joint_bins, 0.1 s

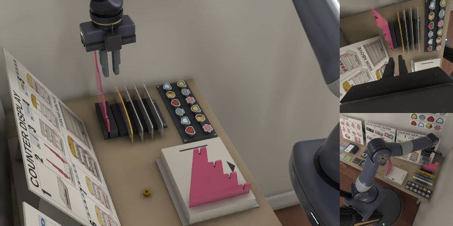R joints 29 46 56 0 78 48, 556 -274 196, 0 -1 -100, -97 -22 0, 14. Torso joints 495. Base. Camera 591 583 788, -15 -75 -65, -98 18 3

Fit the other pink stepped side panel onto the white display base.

130 137 114 128 133 131 32 128 128 128 128
